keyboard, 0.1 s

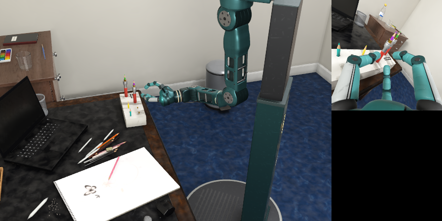R -107 1025 1692, -88 10 47, 47 0 88, 35, tips 0 -26 153, 22 13 152, -23 13 153. Base. Camera 1145, -1 56 83, 100 1 0

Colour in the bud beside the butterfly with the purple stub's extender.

> f5
